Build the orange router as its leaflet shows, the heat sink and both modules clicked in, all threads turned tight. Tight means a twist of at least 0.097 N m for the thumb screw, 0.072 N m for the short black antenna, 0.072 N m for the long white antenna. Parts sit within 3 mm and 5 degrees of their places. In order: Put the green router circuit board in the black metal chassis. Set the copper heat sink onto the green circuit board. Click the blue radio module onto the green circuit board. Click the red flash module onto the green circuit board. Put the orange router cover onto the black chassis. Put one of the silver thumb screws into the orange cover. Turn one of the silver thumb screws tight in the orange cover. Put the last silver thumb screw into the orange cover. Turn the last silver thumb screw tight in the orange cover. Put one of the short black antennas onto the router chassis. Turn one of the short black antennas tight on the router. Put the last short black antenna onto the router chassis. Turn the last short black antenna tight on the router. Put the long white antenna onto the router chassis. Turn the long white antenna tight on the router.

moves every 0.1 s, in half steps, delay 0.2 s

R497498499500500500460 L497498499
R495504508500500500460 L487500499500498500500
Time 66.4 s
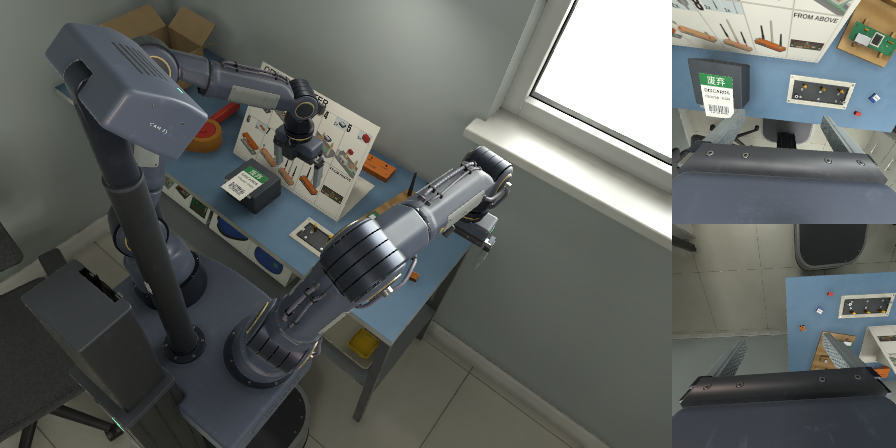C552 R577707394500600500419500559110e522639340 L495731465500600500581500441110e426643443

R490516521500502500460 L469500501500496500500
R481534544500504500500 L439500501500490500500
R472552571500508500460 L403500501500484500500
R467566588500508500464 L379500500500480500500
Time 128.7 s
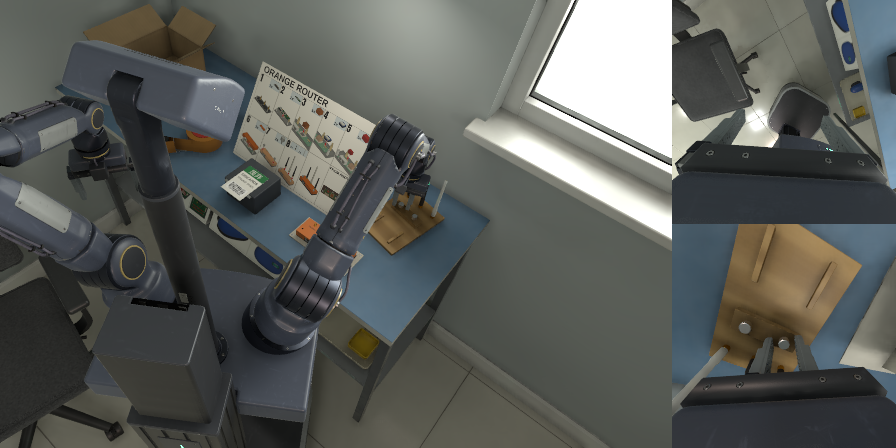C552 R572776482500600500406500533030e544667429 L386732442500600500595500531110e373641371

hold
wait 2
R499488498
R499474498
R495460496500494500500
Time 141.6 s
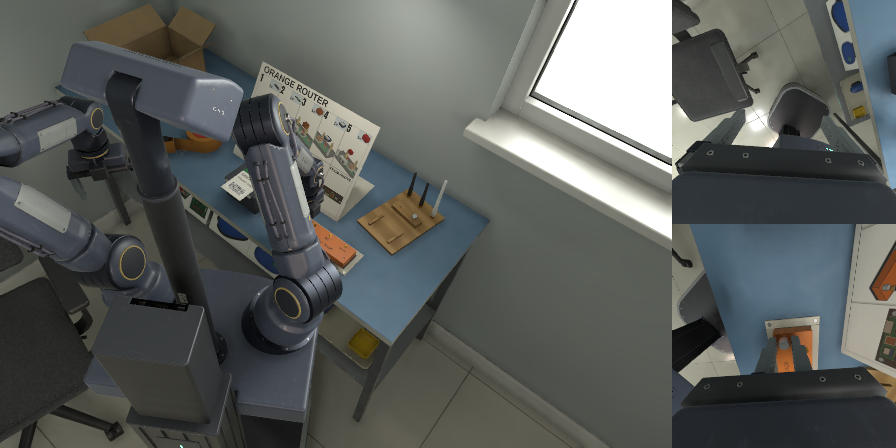C552 R500774455500600500554500584021e481650417 L386733442500600500595500531110e373642371

R501498497500382500500
R501498497498382501500
R501500497498384501500
R500498500500382500500
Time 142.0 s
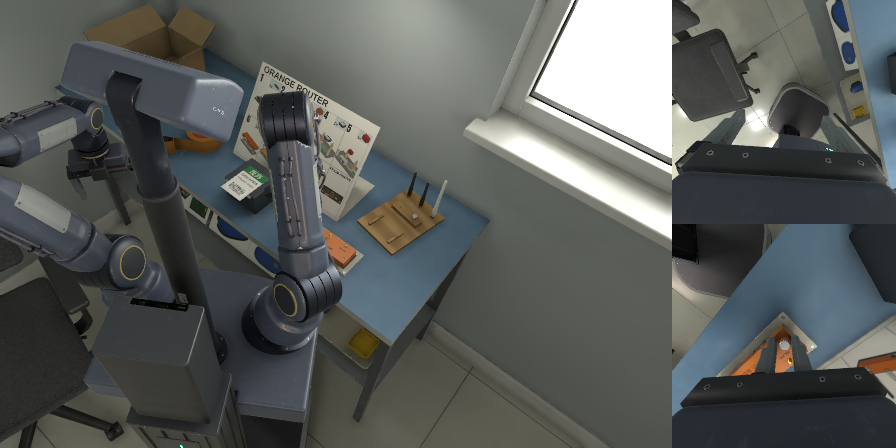C552 R500774455500600500468500595021e493647418 L386733442500600500595500531110e373642371

R501498497500382500500
R501498497500382500500
R501500497500382500500
R501500497500382500500
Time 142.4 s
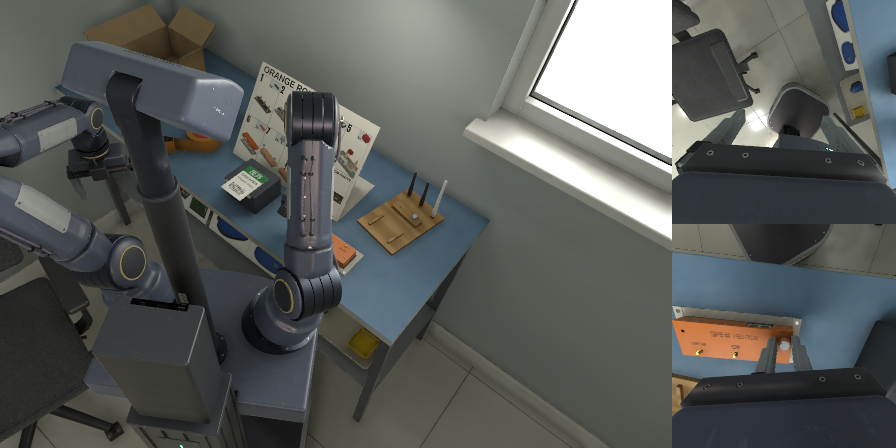C552 R500774455500600500407500536021e504647419 L386733442500600500595500531110e373642371

R501498497500382500500
R502498499500384500500
R502498499500384500500
R499500498500382500500
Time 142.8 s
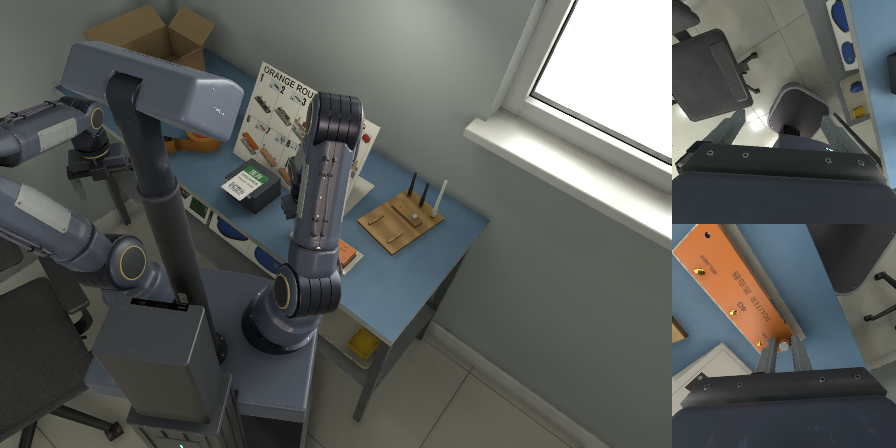C552 R500774455500600500414500450021e514647419 L386732442500600500595500531110e373642371

R501500497500380500500
R501498497500384500500
R501498497500382500500
R499500498500380500500
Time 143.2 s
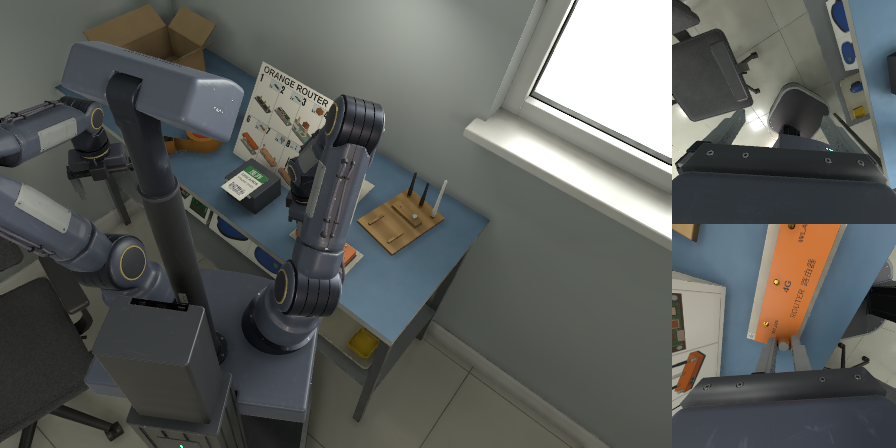C552 R500774455500600500483500401021e523650420 L386732442500600500595500531110e373642371

R502500499500380500500
R502498499500382500500e528512503
R499498498500384500500
R499500498500390500489
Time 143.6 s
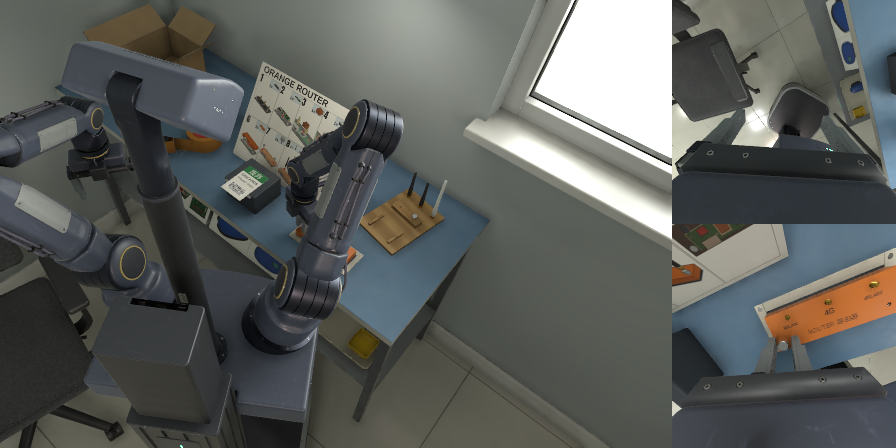C552 R500774455500600500567500425021e531653421 L386733442500600500595500531110e373642371

R501500497500430500500
hold
hold
hold
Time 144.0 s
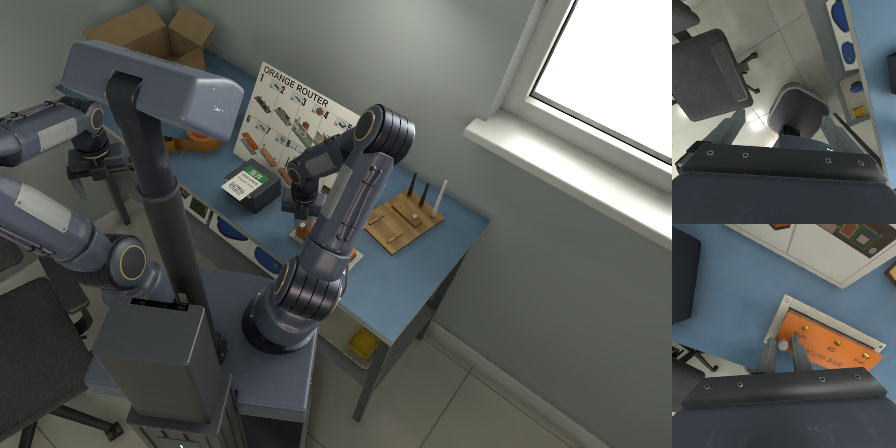C552 R500774455500600500599500489021e536655421 L386733442500600500595500531110e373641371

hold
R500498500500508500496
R500500500500548500505
R501500497501594502500
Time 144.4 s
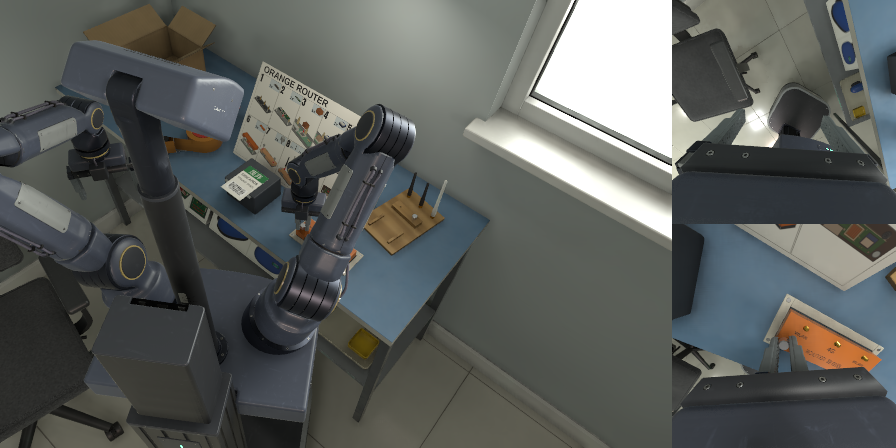C552 R500774455500600500599500489014e536655421 L386732442500600500595500531110e373641371

R501502497500614500500
R501502497500618500500
R501502497500620500500
R501504497500620500500
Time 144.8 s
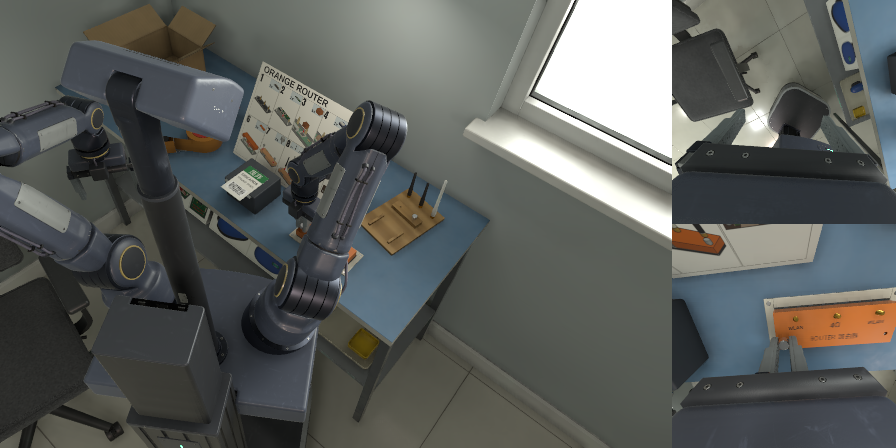C552 R500774456500600500571500430014e532653421 L386732442500600500595500531110e373641371

R502504496500618500500
R502504496500620500500
R502504496498620501500
R502504496497620499500
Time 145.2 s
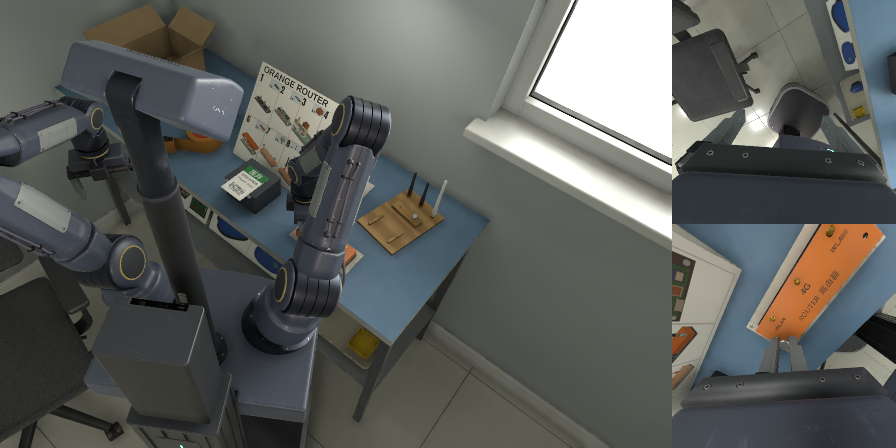C552 R500774456500600501490501400014e525650420 L386733442500600500595500531110e373641371

R502504496499618498500
R501504494499620498500e447492499
R501502494500618500500
R501502494500618500500
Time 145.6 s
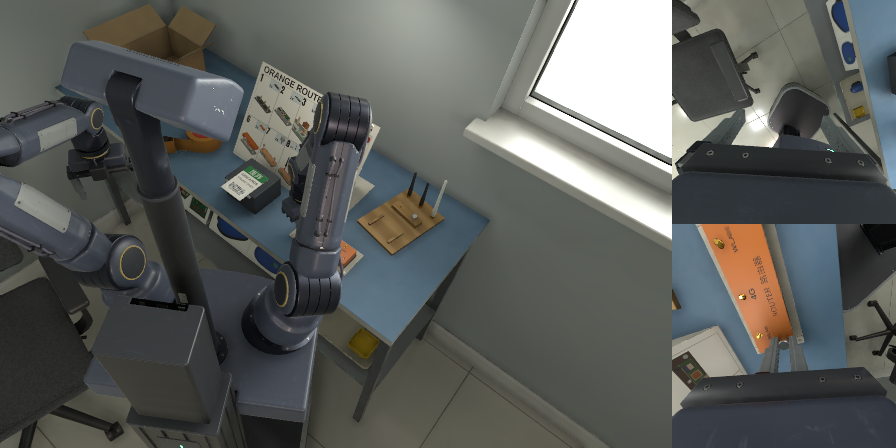C552 R500774456500600500416500445014e516648420 L386733442500600500595500531110e373641371

R501502494498620501500
R501502494498618501500
R500502496500618500500
R500502496500618500500
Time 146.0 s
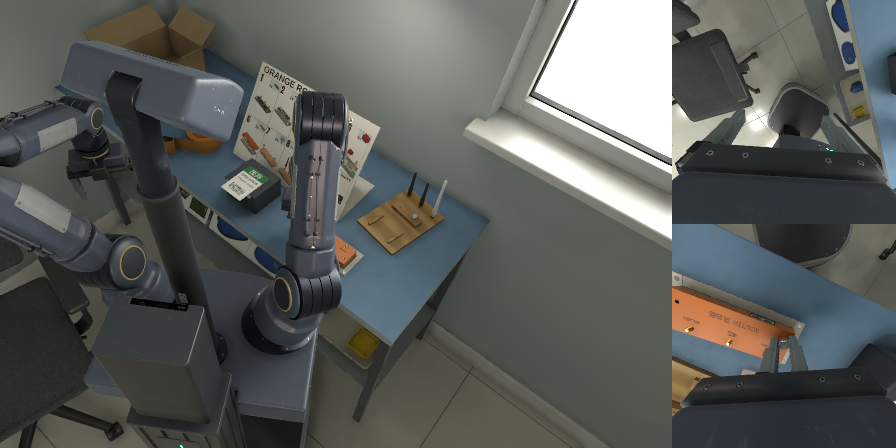C552 R500774456500600500405500530014e506647419 L386733442500600500595500531110e373641371

R500502496500618500500
R500502496500616500500
R500502496500620500500
R499502498500620500500
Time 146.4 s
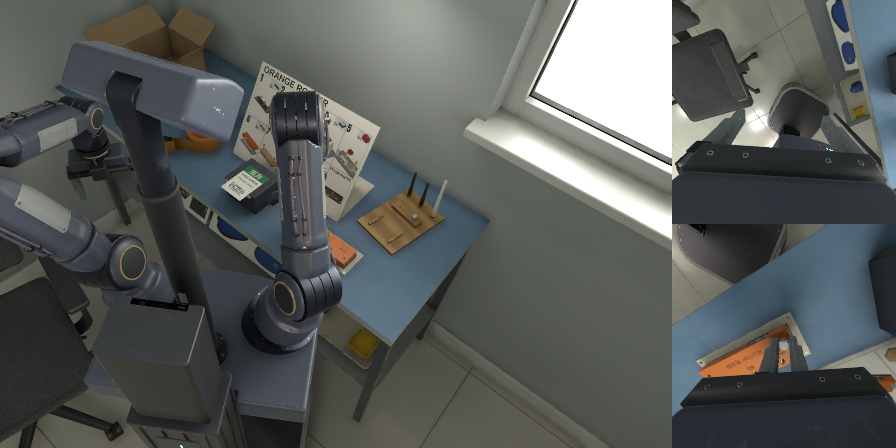C552 R500774456500600500462500593014e496647418 L386732442500600500595500531110e373641371

R499502498500620500500
R499502498500620500500
R501502497500618500500
R501502497500620500500
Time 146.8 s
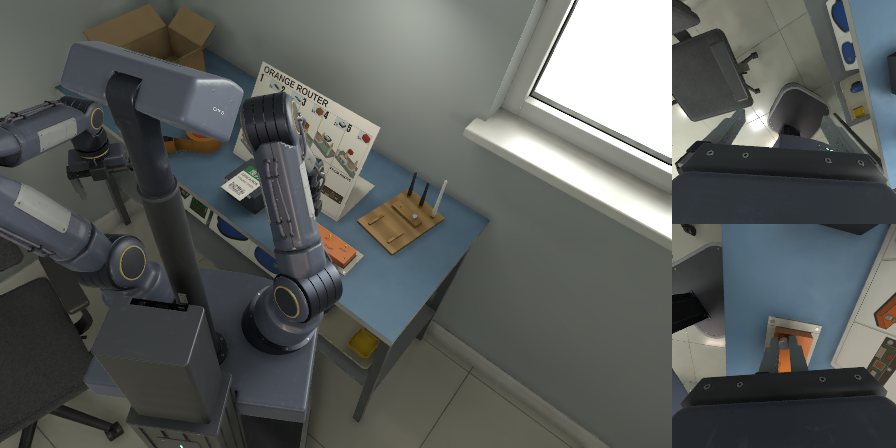C552 R500774455500600500548500588014e484649418 L386732442500600500595500531110e373641371

R501502497500618500500
R501502497500620500500
R501502497500616500500
R502502499500612500510
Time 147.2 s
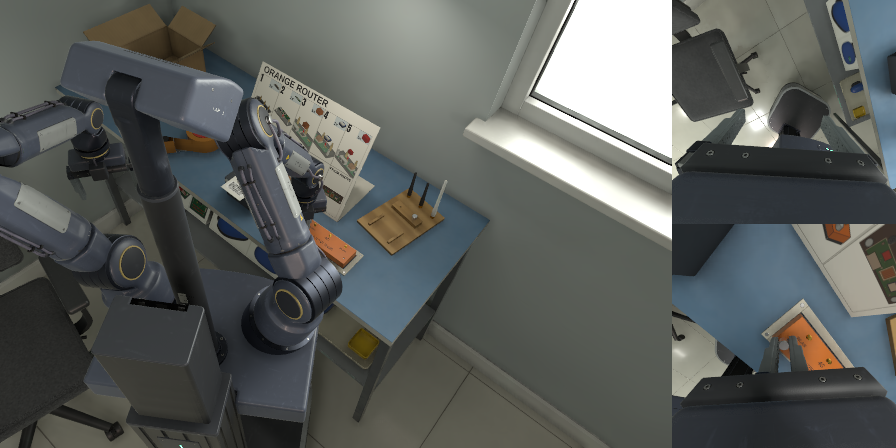C552 R500775455500600500598500518014e472654417 L386733442500600500595500531110e373641371

R502502499500570500507
R502502499500526500500
hold
R502500496
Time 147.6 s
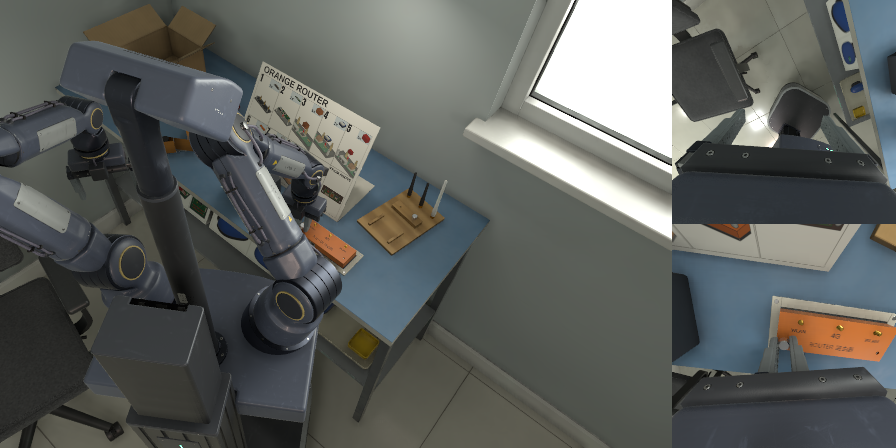C552 R500775456500600500590500456021e462660417 L386733442500600500595500531110e373641371

hold
hold
hold
R501498497500450500500
R501498497500402500500e536476501
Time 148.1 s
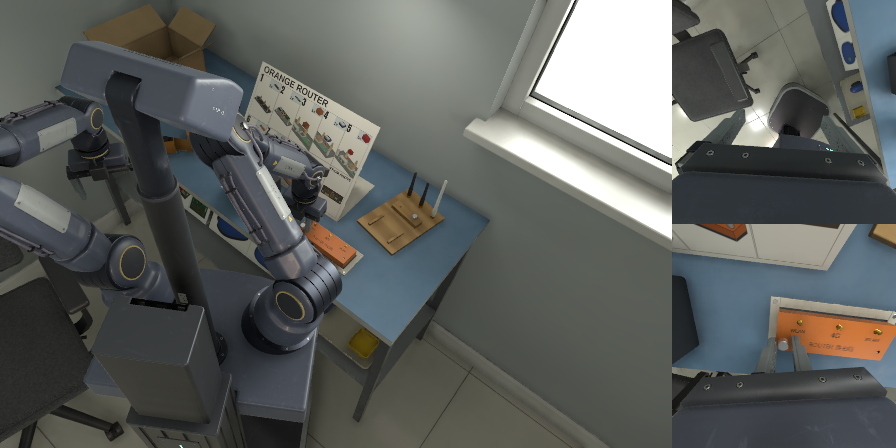C552 R500775455500600500590500455021e462660417 L386733442500600500595500531110e373641371

R502498499500384500500
R502500499500380500500
R502500499500382500500
R502498499500384500500
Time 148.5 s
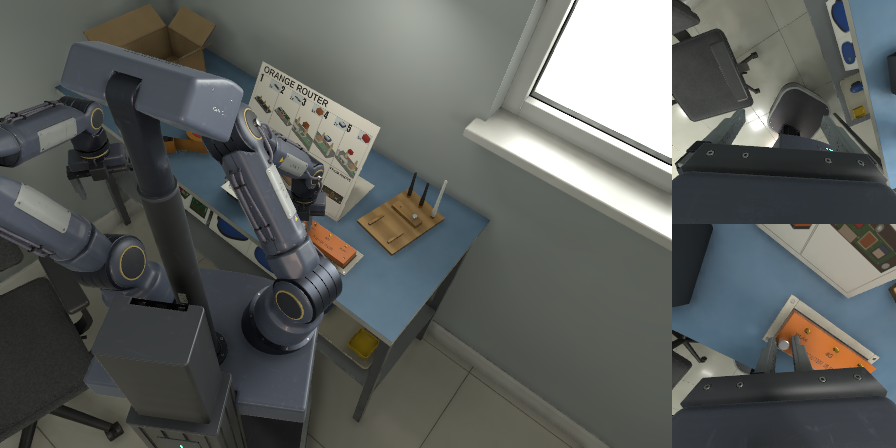C552 R500775455500600500599500512021e468656417 L386733442500600500595500531110e373642371

R501498497500384500500
R501498497500384500500
R502498499500382500500
R502498499501382502500
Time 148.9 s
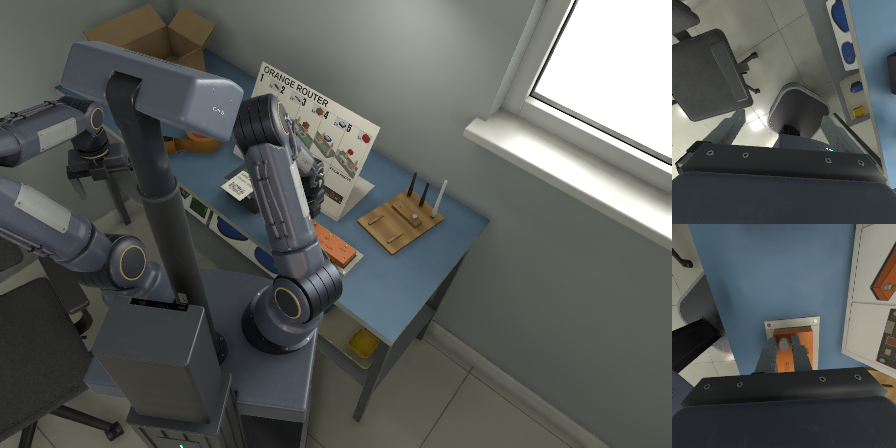C552 R500775455500600500554500584021e481650418 L386732442500600500595500531110e373642371

R501498497501380502500
R501498497500380500500
R501498497500382500500
R502498499500382500500
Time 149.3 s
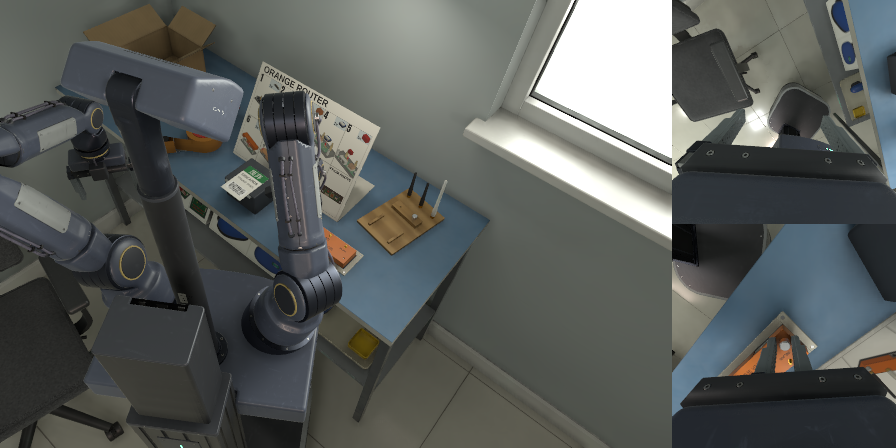C552 R500775456500600500469500595021e493647418 L386732442500600500595500531110e373642371

R501500497500380500500
R499500498500384500500
R501498497500384500500
R502498499500382500500
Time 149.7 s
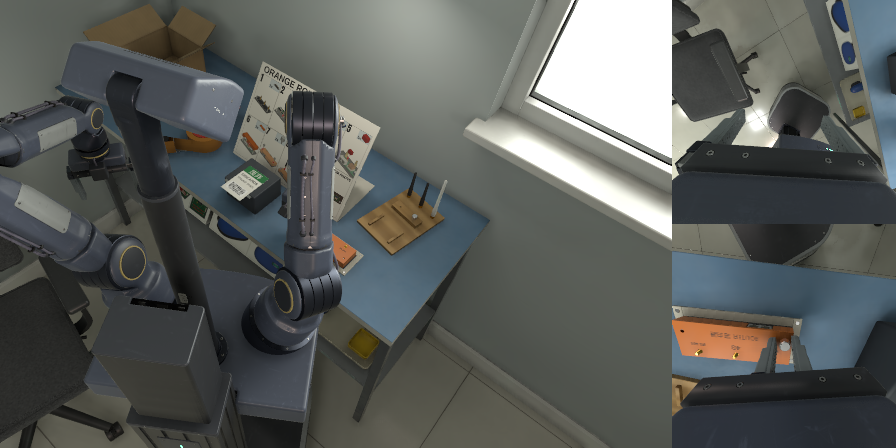C552 R500775455500600500406500535021e504647419 L386732442500600500595500531110e373642371

R501498497500380500500
R501498497500384500500
R501498497500382500500
R502498499500382500500
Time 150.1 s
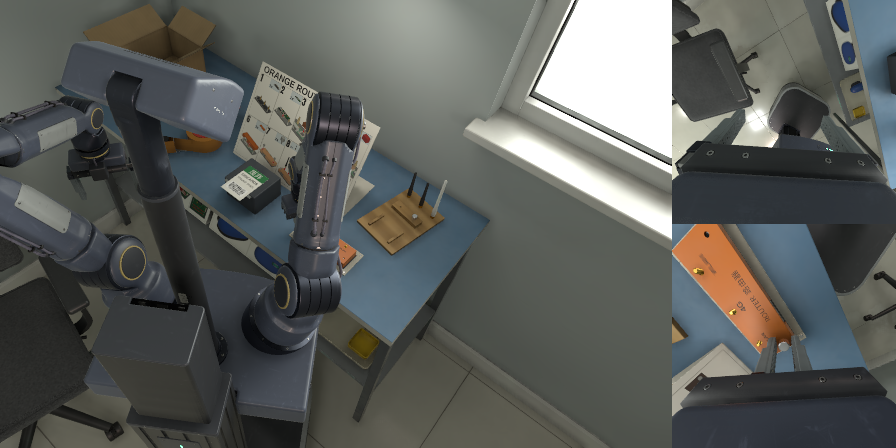C552 R500774455500600500413500450021e514648419 L386732442500600500595500531110e373642371

R501500497500384500500
R499500498500382500500
R499498498500384500500
R502498499501378502500
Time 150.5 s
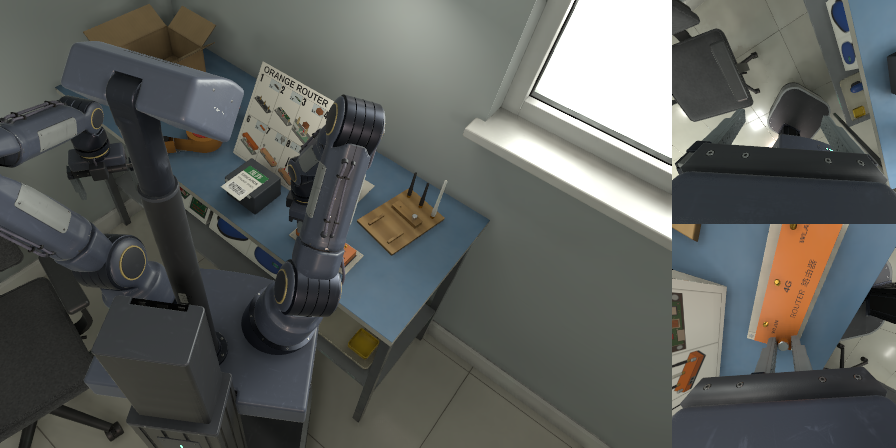C552 R500774455500600500484500401021e523650420 L386732442500600500595500531110e373642371

R501498497501380502500
R501498497500382500500e528512503
R499500498500384500500
R499500498500392500489
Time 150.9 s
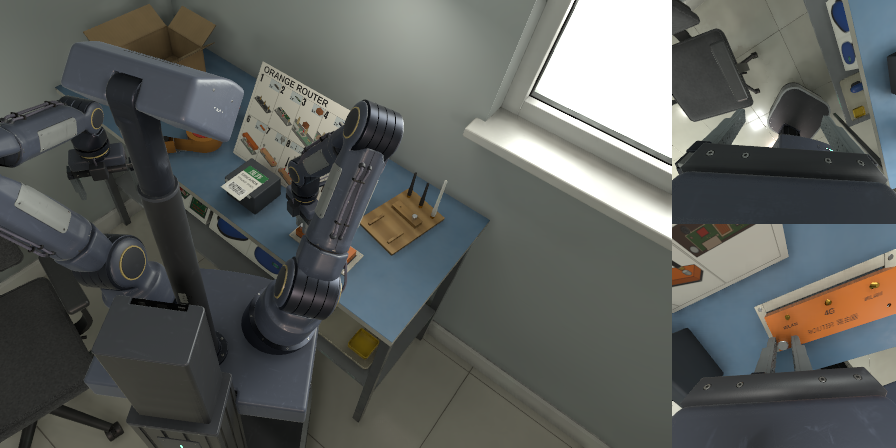C552 R500774455500600500567500425021e531653420 L386732442500600500595500531110e373642371

R502500499500432500500
R502498499500476500500
hold
hold
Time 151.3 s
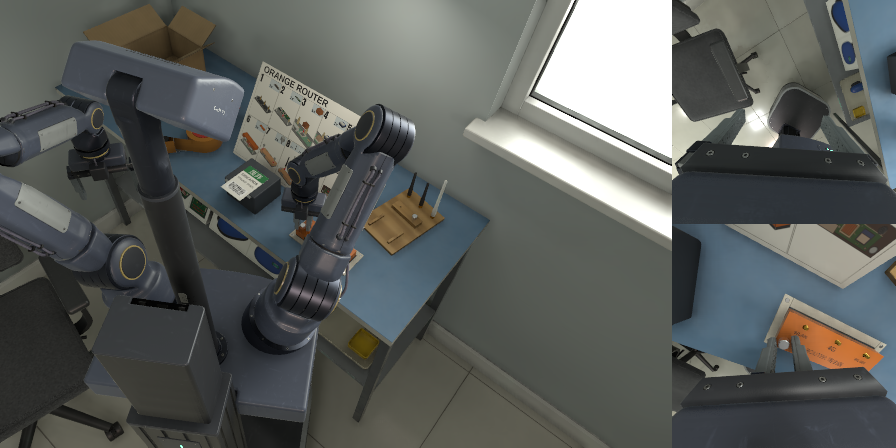C552 R500774455500600500599500489021e536655421 L386732442500600500595500531110e373641371

hold
R499498498503508501496
R499500498502548499505
R501500497500594500500
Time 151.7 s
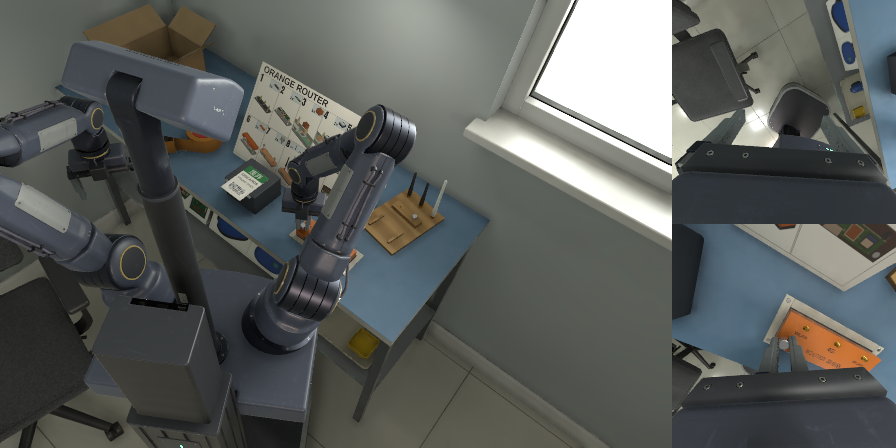C552 R500774455500600500599500489014e537655421 L386732442500600500595500531110e373641371

R501500497500616500500
R501502497500620500500
R501502497500620500500
R501504497500620500500
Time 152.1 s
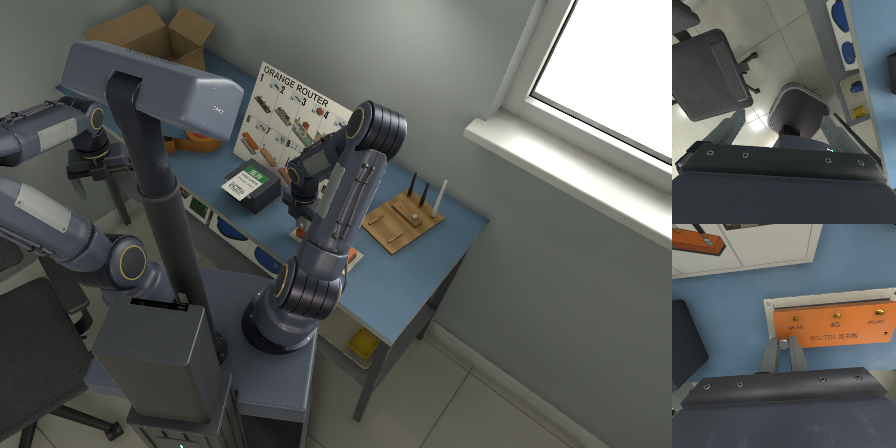C552 R500774456500600500571500430014e532653421 L386733442500600500595500531110e373641371

R502504496500618500500
R502504496500618500500
R502504496498620501500
R501504494498618501500e452490500
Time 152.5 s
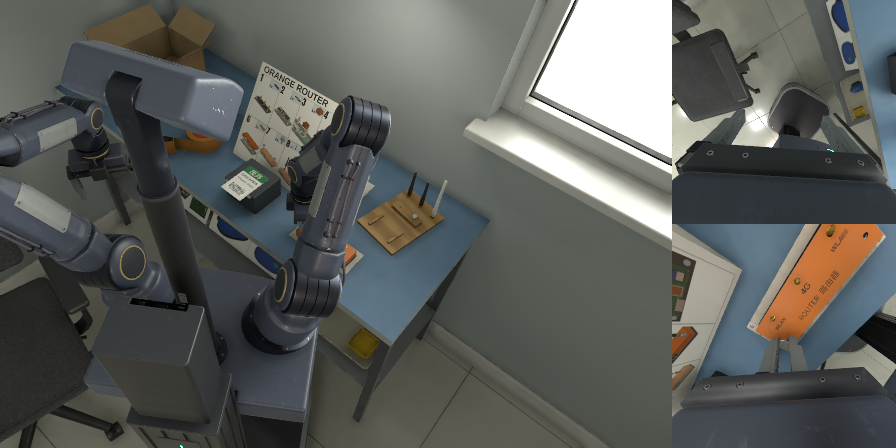C552 R500774456500600501490501400014e525650420 L386733442500600500595500531110e373641371

R501504494499618498500
R501504494499620498500
R501502494498618501500
R501502494498618501500
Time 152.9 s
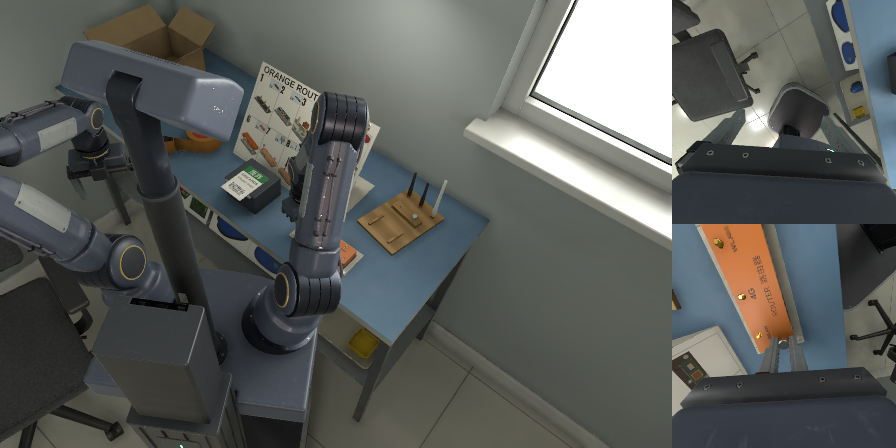C552 R500774456500600501416501445014e515648420 L386733442500600500595500531110e373641371

R501502494500620500500
R501502494500618500500
R501502494498618501500
R500502496498618501500
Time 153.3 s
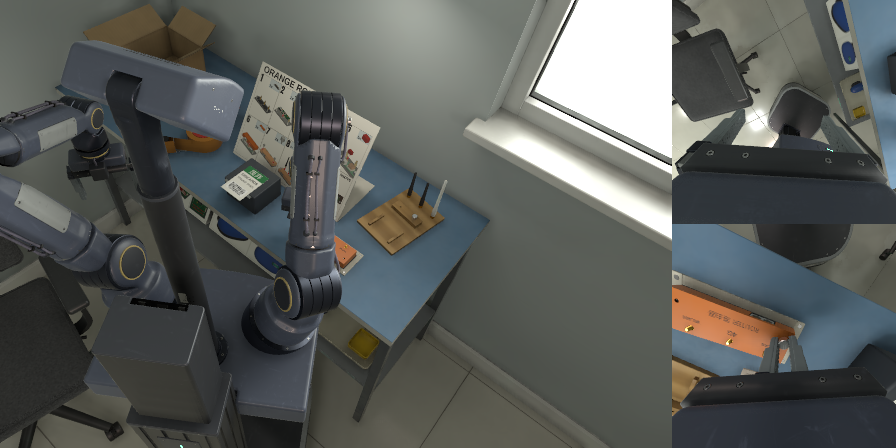C552 R500774456500600501405500530014e506647419 L386733442500600500595500531110e373641371

R500502496500620500500
R500502496500618500500
R498502497500620500500
R498502497500620500500
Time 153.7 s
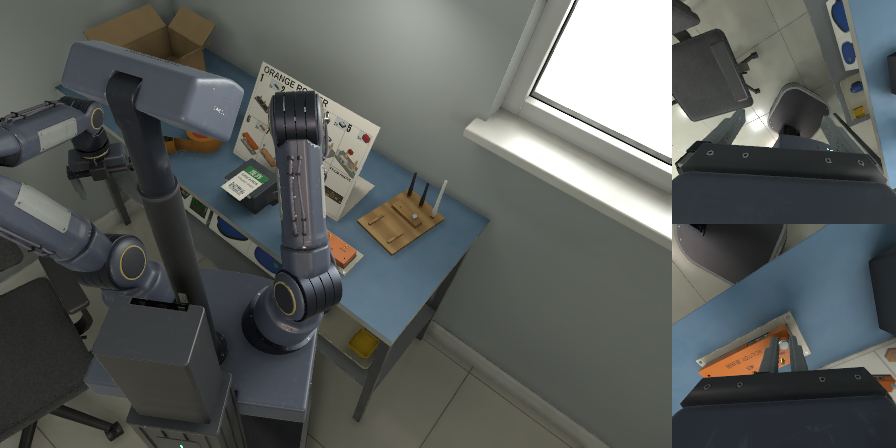C552 R501774456500600501462500593014e496647418 L386732441500600500595500531110e373641371

R498502497500620500500
R499502498500618500500
R501502497500620500500
R501502497500618500500
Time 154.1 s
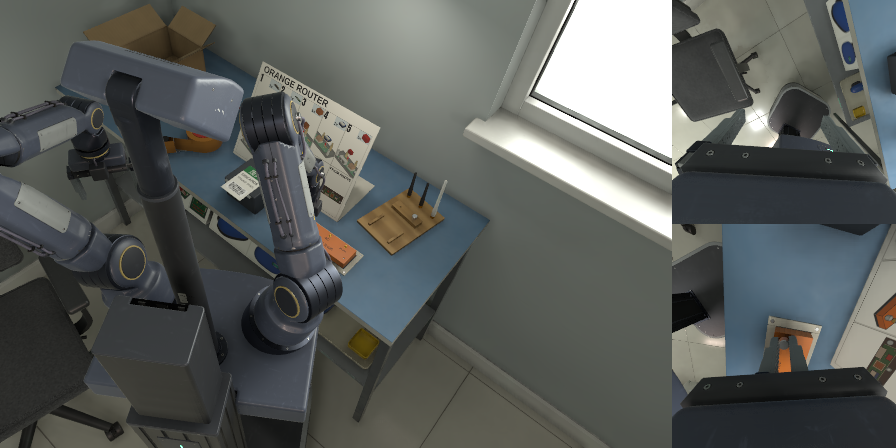C552 R500775455500600500548500588014e484649418 L386732442500600500595500531110e373641371

R501502497500620500500
R501502497500618500500
R501502497500620500500
R502502499500612500510
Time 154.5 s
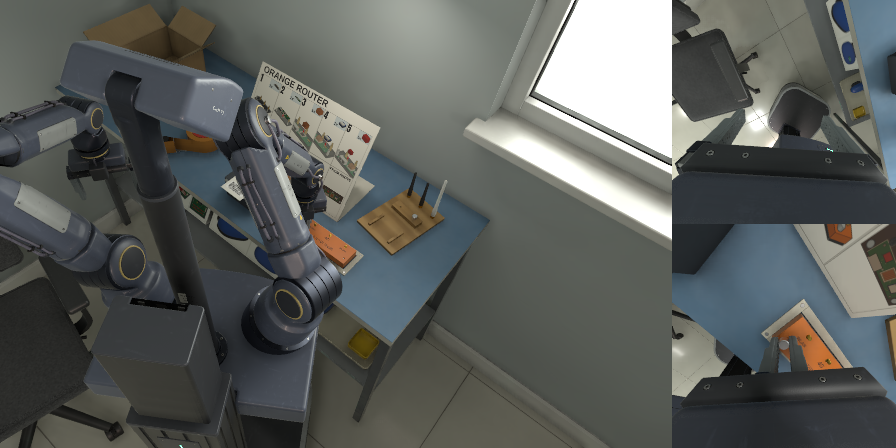C552 R500775455500600500598500518014e471654417 L386733442500600500595500531110e373641371

R502502499500570500507
hold
R501500497500504500500
hold
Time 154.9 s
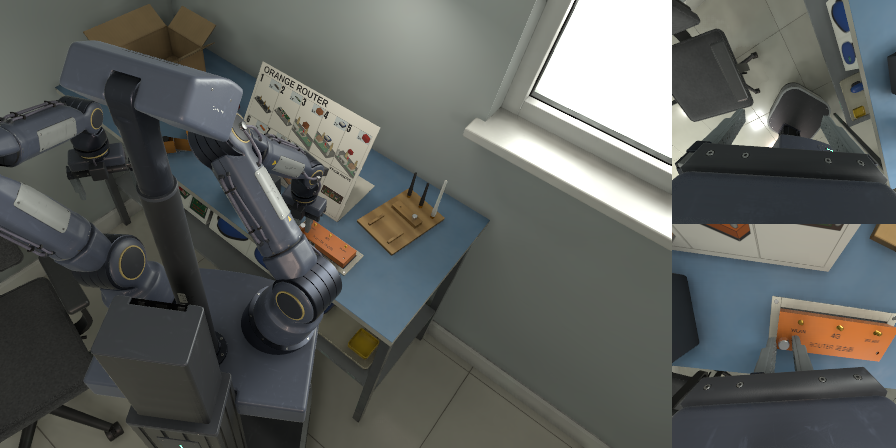C552 R500775456500600500590500456024e461660417 L386733442500600500595500531110e373641371

hold
hold
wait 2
R503500498500450500500
R503500498500402500500
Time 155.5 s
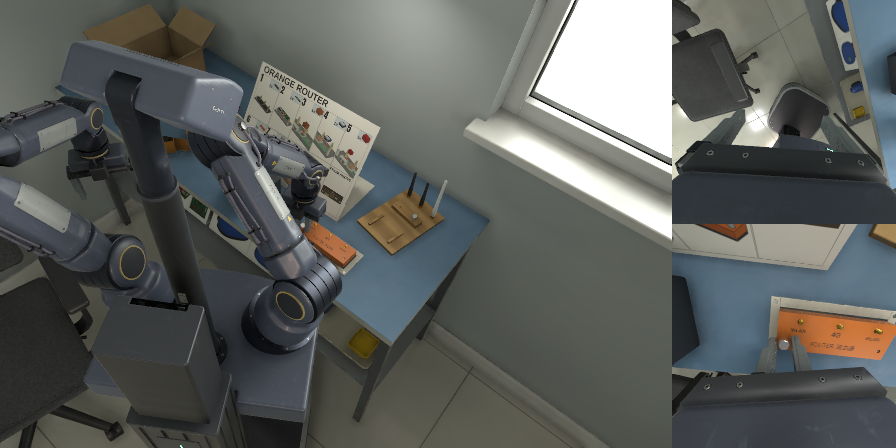C552 R500775456500600500589500455021e461660417 L386733442500600500595500531110e373641371

R502498499500382500500
R501498497500382500500
R501498497500378500500
R501498497500380500500
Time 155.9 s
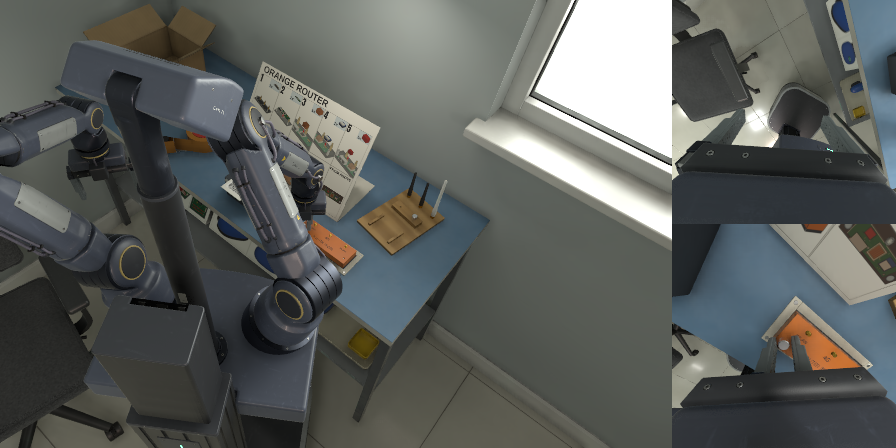C552 R500775456500600500598500521021e469656417 L386733442500600500595500531110e373641371

R502498499500382500500
R502498499500380500500
R502498499500382500500
R501498497500382500500
